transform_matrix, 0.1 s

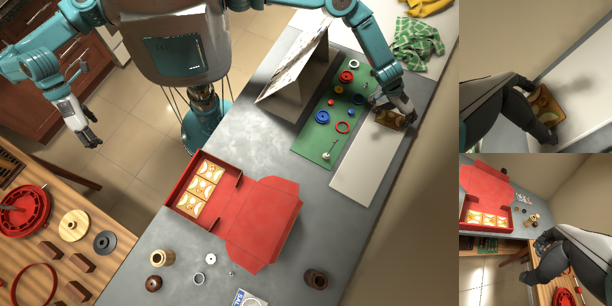R 452 -217 301, -4 -2 -100, 96 27 -5, 62, tips 15 8 124, 21 85 125, 4 85 125. L 339 788 24, 0 0 -100, -53 -85 0, 96, tips 15 14 122, 21 -108 123, 4 -108 124. Base. Camera 812 246 984, -36 -8 -93, 3 99 -10
right matrix: -0.271 0.962 -0.043 0.452 0.962 0.271 -0.015 -0.217 -0.003 -0.045 -0.999 0.301; gripper: 0.062; thumb: 0.015 0.008 0.124; index: 0.021 0.085 0.125; middle: 0.004 0.085 0.125
left matrix: 0.847 -0.532 -0.003 0.339 -0.532 -0.847 0.004 0.788 -0.005 -0.001 -1.000 0.024; gripper: 0.096; thumb: 0.015 0.014 0.122; index: 0.021 -0.108 0.123; middle: 0.004 -0.108 0.124
base: 0.000 0.000 0.000

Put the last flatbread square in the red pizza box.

right matrix: -0.271 0.962 -0.042 0.451 0.962 0.271 -0.015 -0.217 -0.003 -0.045 -0.999 0.301
left matrix: 0.847 -0.532 -0.002 0.340 -0.532 -0.847 0.004 0.788 -0.004 -0.002 -1.000 0.022; middle: 0.004 -0.108 0.125
